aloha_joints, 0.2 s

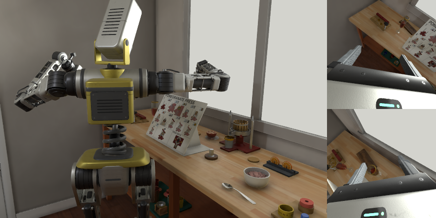R joints 80 74 -68 82 -115 56 26, 585 -532 329, 74 -20 -64, -26 -97 0, 89. L joints 55 47 -21 112 -109 87 7, 518 213 379, 63 -44 -65, -58 -82 0, 110. Torso joints 460. Base. Camera -1078 -98 551, 97 -10 -22, -11 -99 0
[0.963, 0.821, -0.365, 1.949, -1.904, 1.510, 0.122, 1.00, 1.395, 1.294, -1.179, 1.433, -2.006, 0.975, 0.458, 0.81, 0.460, 0.000, 0.000, 0.000]

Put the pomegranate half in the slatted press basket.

[0.959, 0.825, -0.361, 1.950, -1.901, 1.508, 0.120, 1.00, 1.396, 1.291, -1.179, 1.433, -2.010, 0.978, 0.461, 0.81, 0.460, 0.000, 0.000, -0.061]
